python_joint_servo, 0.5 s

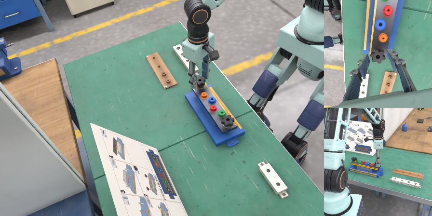R joints 4 26 -17 107 10 48 54, 475 -143 105, 0 0 -100, 99 17 0, 54. Torso joints 327. Camera 927 397 841, -28 -56 -78, -79 59 -13
arm.servo_j([0.066, 0.454, -0.302, 1.864, 0.172, 0.846, 0.951])
arm.gripper.move(0.054)
torso.move(0.327)

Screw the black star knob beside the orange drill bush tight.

arm.servo_j([0.264, 0.437, -0.059, 1.867, 0.034, 0.834, -0.045])
